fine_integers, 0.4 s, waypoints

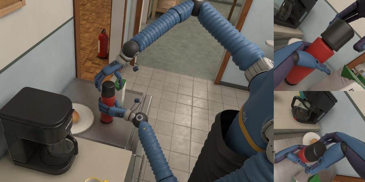R 734 -171 194, 0 -1 -100, 83 55 0, 102, tips 15 -16 141, 23 101 143, 6 101 142, -11 101 138. L 753 -205 86, 64 -77 0, -77 -64 0, 60, tips 15 -5 146, 23 -85 141, 6 -74 142, -11 -82 138. Camera 464 827 958, 10 -80 -60, -97 -21 12
73448,-17113,19379,14815,27627,-145,10212,1521,-1636,14106,2275,10080,14255,599,10071,14207,-1088,10142,13779,75271,-20483,8550,16992,-7885,17033,5952,1452,-471,14620,2278,-8488,14091,584,-7359,14222,-1060,-8186,13818

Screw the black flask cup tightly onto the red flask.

73621,-17431,19334,12229,29002,-10,9079,1518,-1352,14242,2273,9336,14253,597,9169,14206,-1085,9402,13777,75292,-20555,8525,17015,-7900,17044,4431,1546,-3804,14632,2162,-6394,13917,572,-6256,13932,-1036,-7451,13780
